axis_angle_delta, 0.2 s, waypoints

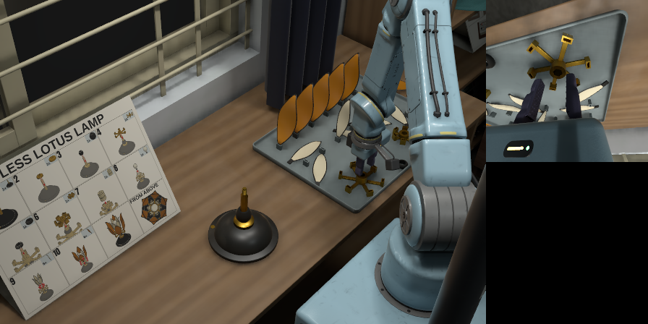R 373 -272 59, 0 0 -100, 1 100 0, 37. Base. Camera -205 781 1139, 50 -54 -67, -73 -69 2

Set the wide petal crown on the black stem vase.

position: 0.1 -0.1 -1.8; rotation: -0.76 -0.43 -0.49 0.1
